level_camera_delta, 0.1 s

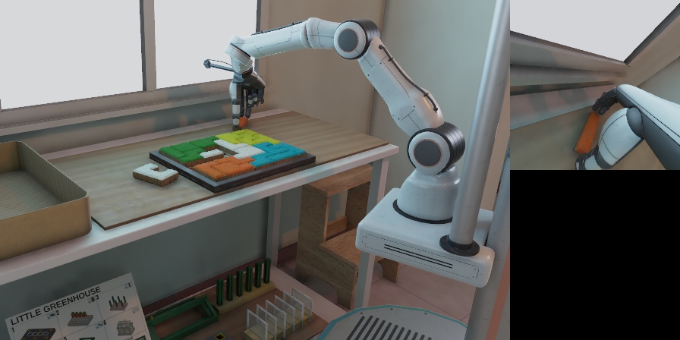R -30 520 1814, 0 100 -1, 20 0 98, 111, tips 21 0 177, 34 131 178, 9 132 178, -14 57 94, -30 56 84. Base. Camera 570, 2 37 93, 100 -4 0

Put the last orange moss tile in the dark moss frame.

R500510500500500500494t500503500i500495500m500495500r500500500l500501499 B500500500
